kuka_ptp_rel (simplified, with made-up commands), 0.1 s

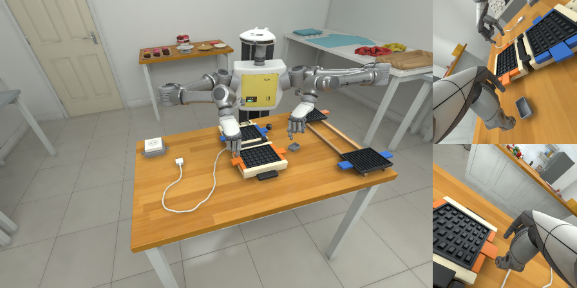R joints 80 62 -61 115 68 -76 57, 676 -160 908, 1 0 -100, 96 28 1, 29, tips 13 19 134, 17 82 135, 7 47 80, -11 43 71. L joints 88 71 -66 117 -96 61 -162, 542 133 891, 16 13 -98, -65 76 -1, 42, tips 12 -11 134, 16 -91 135, 7 -47 80, -11 -44 71. Torso joints 490. Base. Camera 1373 -170 1475, -79 -7 -61, -5 100 -6

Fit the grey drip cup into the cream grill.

R: GRIP(29.0)
L: PTP_REL {A1 -1.07, A2 -0.32, A3 -0.42, A4 0.56, A5 -1.64, A6 -0.70, A7 0.82}
L: GRIP(41.7)
